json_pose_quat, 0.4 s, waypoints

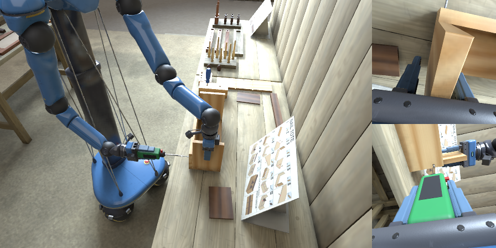R 436 -61 86, 84 54 0, 0 0 100, 46. L 659 78 127, -1 0 -100, -53 84 0, 45. Base. Camera 1033 -523 993, -46 55 -69, 77 64 -1
{"right": {"position": [0.436, -0.061, 0.086], "rotation": [0.340, 0.339, 0.619, 0.622], "gripper": 0.046}, "left": {"position": [0.659, 0.078, 0.127], "rotation": [0.003, 0.278, -0.960, 0.000], "gripper": 0.045}, "base": [0.000, 0.000, 0.000]}

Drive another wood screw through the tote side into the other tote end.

{"right": {"position": [0.441, -0.058, 0.085], "rotation": [0.342, 0.342, 0.619, 0.619], "gripper": 0.036}, "left": {"rotation": [-0.002, 0.278, -0.961, -0.001]}}
